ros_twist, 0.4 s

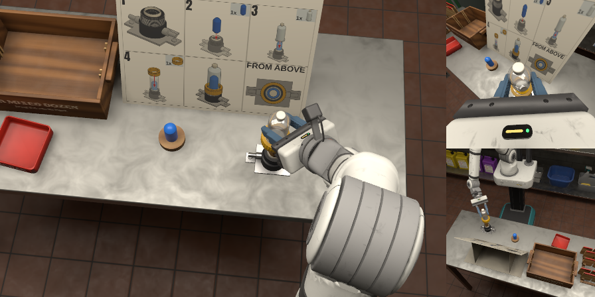R 590 -44 192, 65 45 -62, 57 -82 0, 41. Camera 139 58 1192, 37 0 -93, 2 -100 0

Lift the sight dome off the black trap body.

twist: {linear: {x: -0.072, y: 0.126, z: -0.113}, angular: {x: 0.00, y: 0.00, z: -0.39}}
gripper: {position: 0.036}
